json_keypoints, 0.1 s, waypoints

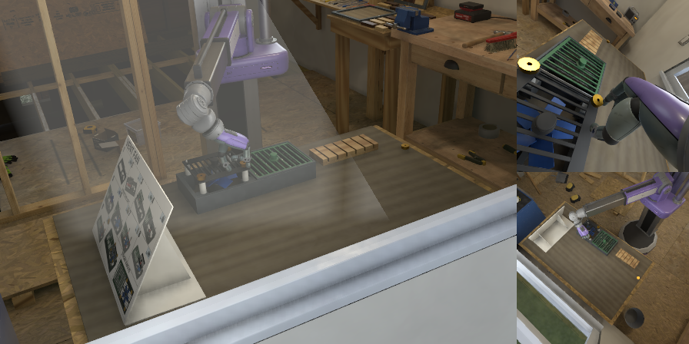R 778 -164 124, 0 0 -100, 0 100 0, 21, tips 15 21 122, 15 78 123, 6 36 87, -9 32 78, -18 32 70. Base. Camera 2174 -436 870, -85 20 -48, 27 96 -7
{"arm": {"points": [777.5, -164.0, 243.5, 777.8, -184.4, 123.5, 777.8, -143.1, 123.6], "thumb": [15.4, 20.8, 121.8], "index": [14.7, 78.3, 122.6], "middle": [6.1, 35.9, 86.9], "ring": [-8.5, 31.6, 78.2], "little": [-18.4, 32.5, 70.1]}, "base": [0.0, 0.0, 0.000]}

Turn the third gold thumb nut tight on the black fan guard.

{"arm": {"points": [768.7, -176.4, 243.5, 768.8, -195.6, 123.6, 769.0, -158.1, 123.5], "thumb": [15.5, 20.3, 122.0], "index": [15.7, 70.3, 122.6], "middle": [6.1, 35.8, 86.7], "ring": [-8.5, 31.5, 78.0], "little": [-18.0, 32.6, 69.3]}, "base": [0.1, 0.1, 0.001]}
